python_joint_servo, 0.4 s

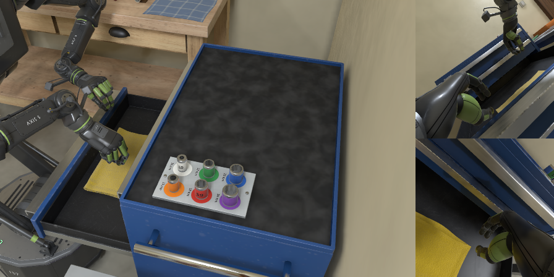R joints 77 38 -97 113 37 -73 84, 482 -102 819, 0 0 -100, 100 4 0, 23, tips 15 28 125, 23 65 125, 6 66 125, -10 40 66, -21 39 60. L joints 40 61 -114 128 -71 -71 116, 331 150 780, 67 -24 -71, -66 25 -71, 22, tips 15 -28 125, 23 -65 125, 6 -65 125, -10 -40 66, -21 -39 60. Torso joints 373. Base. Camera 961 -797 1674, -19 69 -70, 96 27 0
right.servo_j([1.343, 0.662, -1.699, 1.978, 0.640, -1.277, 1.469])
right.gripper.move(0.023)
right.move_thumb(0.015, 0.028, 0.125)
right.move_index(0.023, 0.065, 0.125)
right.move_middle(0.006, 0.066, 0.125)
right.move_ring(-0.010, 0.040, 0.066)
right.move_little(-0.021, 0.039, 0.060)
left.servo_j([0.691, 1.068, -1.996, 2.239, -1.244, -1.232, 2.019])
left.gripper.move(0.022)
left.move_thumb(0.015, -0.028, 0.125)
left.move_index(0.023, -0.065, 0.125)
left.move_middle(0.006, -0.065, 0.125)
left.move_ring(-0.010, -0.040, 0.066)
left.move_little(-0.021, -0.039, 0.060)
torso.move(0.373)
base.move(0.000, 0.000, 0.000)

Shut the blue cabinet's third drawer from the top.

right.servo_j([1.344, 0.661, -1.699, 1.977, 0.640, -1.277, 1.469])
right.gripper.move(0.022)
right.move_index(0.024, 0.065, 0.125)
right.move_little(-0.021, 0.039, 0.059)
left.servo_j([0.481, 0.997, -2.106, 2.027, -1.699, -1.509, 2.180])
left.gripper.move(0.023)
left.move_index(0.023, -0.066, 0.125)
base.move(0.000, 0.000, 0.001)
